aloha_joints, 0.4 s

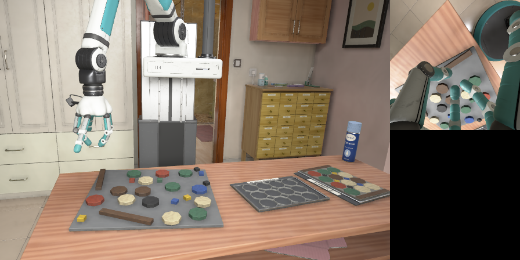R joints 32 41 115 0 24 -127, 450 -245 134, 0 0 -100, -8 100 0, 22, tips 0 -22 144, 112 -36 130, 10 14 145, -10 14 145, -112 -37 130. Torso joints 861. Base. Camera 1347 -52 412, -96 13 -26, 13 99 4
[0.561, 0.722, 2.008, -0.001, 0.413, -2.213, 0.14, 0.000, -0.022, 0.144, 0.112, -0.036, 0.130, 0.010, 0.014, 0.145, -0.010, 0.014, 0.145, -0.112, -0.037, 0.130, 0.861, 0.000, 0.000, 0.000]

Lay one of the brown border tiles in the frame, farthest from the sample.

[0.559, 0.789, 2.019, -0.002, 0.336, -2.210, 0.18, 0.000, -0.023, 0.147, 0.112, -0.037, 0.130, 0.013, 0.018, 0.146, -0.013, 0.018, 0.146, -0.112, -0.037, 0.130, 0.861, 0.000, 0.000, 0.000]
